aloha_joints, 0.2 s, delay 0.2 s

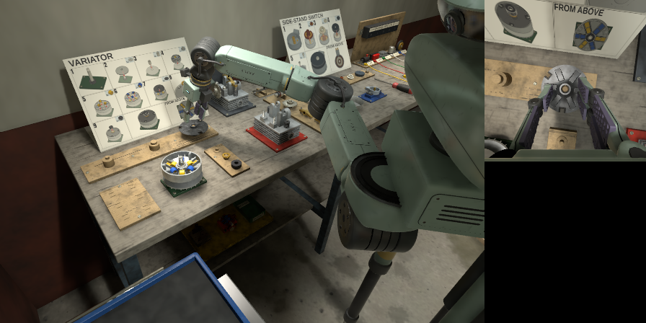R joints 83 99 -81 77 -93 83 29, 721 -463 928, 29 -20 -94, -57 -82 0, 42. Torso joints 607. Base. Camera 405 413 1449, 13 -78 -62, -98 -18 2
[1.454, 1.729, -1.415, 1.340, -1.621, 1.446, 0.512, 0.35, 0.607, 0.000, 0.000, 0.000]

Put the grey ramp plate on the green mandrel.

[1.243, 1.748, -1.472, 0.959, -1.515, 1.664, 0.334, 0.32, 0.607, 0.000, 0.000, 0.000]
